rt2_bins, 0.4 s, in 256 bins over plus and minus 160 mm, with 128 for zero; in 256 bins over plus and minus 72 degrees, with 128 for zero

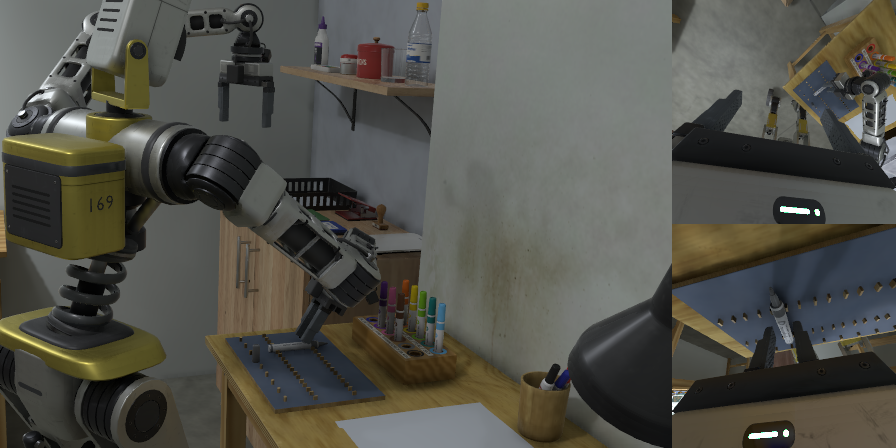R 423 -107 792, -42 27 -86, -53 -85 0, 25. L 487 129 1200, 0 0 -100, 0 -100 0, 110. Base. Camera -841 -1046 1400, 80 55 -23, 58 -81 6

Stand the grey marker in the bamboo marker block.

0 128 128 116 128 128 128 196 128 128 128 128 128 128 0 128 128 128
